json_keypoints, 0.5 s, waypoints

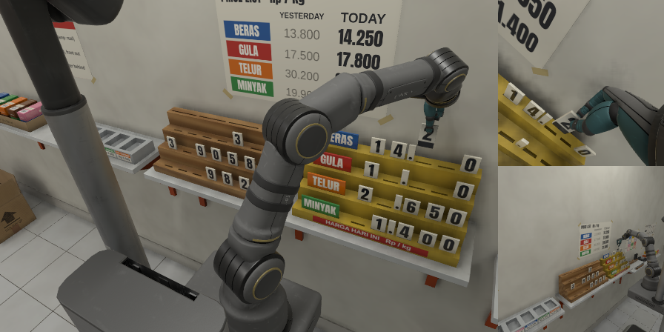R 545 -214 1140, 7 0 -100, 100 -7 7, 0, tips 13 31 105, 14 45 106, 6 36 60. Base. Camera -283 -259 1585, 67 46 -57, 51 -86 -9
{"arm": {"points": [537.3, -214.4, 1260.2, 535.5, -213.4, 1139.8, 555.4, -214.8, 1141.2], "thumb": [12.6, 31.0, 105.0], "index": [13.6, 45.1, 106.0], "middle": [5.7, 36.5, 60.1]}, "base": [0.0, 0.0, 0.000]}

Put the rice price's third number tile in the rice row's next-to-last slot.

{"arm": {"points": [548.1, -218.1, 1227.0, 546.9, -217.5, 1106.6, 566.8, -218.9, 1108.0], "thumb": [12.6, 34.4, 104.9], "index": [13.6, 41.7, 104.9], "middle": [5.7, 36.4, 60.0]}, "base": [0.0, -0.1, 0.000]}
